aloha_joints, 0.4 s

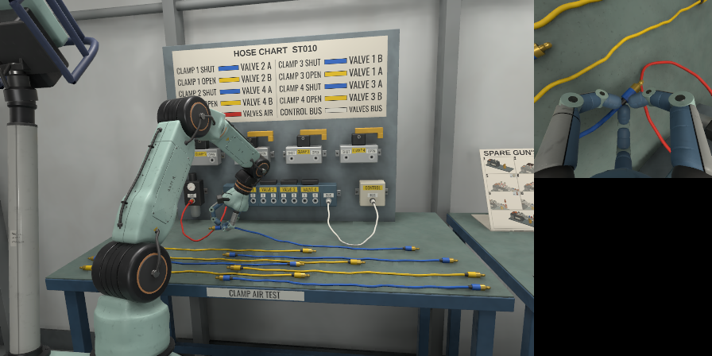R joints 20 20 94 34 72 -69, 462 -47 58, -1 50 -86, 84 47 26, 9, tips 0 -11 132, 15 8 130, -7 5 133. Torso joints 151. Base. Camera -706 -402 463, 97 16 -19, 15 -99 -4
[0.357, 0.352, 1.633, 0.590, 1.250, -1.198, 0.06, 0.000, -0.011, 0.132, 0.015, 0.008, 0.130, -0.007, 0.005, 0.133, 0.151, 0.000, 0.000, 0.000]

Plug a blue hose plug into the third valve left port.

[0.417, 0.299, 1.659, 0.684, 1.177, -1.023, 0.00, 0.000, -0.008, 0.130, 0.014, 0.008, 0.130, -0.002, 0.001, 0.129, 0.151, 0.000, 0.000, 0.000]
